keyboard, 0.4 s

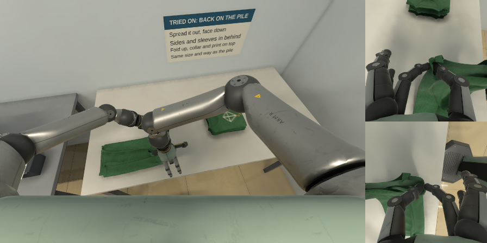R -55 720 244, 13 99 1, 29 -3 -96, 0, tips 0 -15 145, 23 78 145, 0 2 147, -23 78 145. L -105 717 423, 65 72 22, 31 1 -95, 0, tips 0 21 144, 23 -78 145, 0 3 144, -23 -78 145. Base. Head 0 57. Camera 846, 0 84 54, 100 0 0

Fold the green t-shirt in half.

R> r1 i1 l2 L> a1 r1 w1 i1 l2
